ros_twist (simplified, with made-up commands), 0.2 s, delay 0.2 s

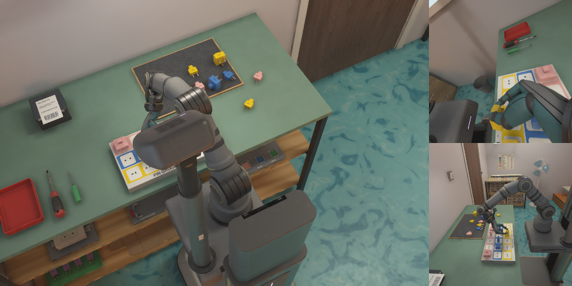R 340 129 135, -90 -13 -42, 13 83 -54, 5, tips 13 27 104, 13 51 105, 6 38 53. Base. Camera -455 269 1415, 48 -21 -85, -44 -90 -3

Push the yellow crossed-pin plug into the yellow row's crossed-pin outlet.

twist: {linear: {x: -0.003, y: 0.117, z: -0.085}, angular: {x: 0.59, y: -0.14, z: 0.15}}
gripper: {position: 0.000}
thumb: {thumb_x: 0.000, thumb_y: 0.000, thumb_z: 0.000}
index: {index_x: 0.000, index_y: 0.000, index_z: 0.000}
middle: {middle_x: 0.000, middle_y: 0.000, middle_z: 0.000}
cmd_vel: {linear: {x: 0.000, y: 0.000}, angular: {z: 0.00}}
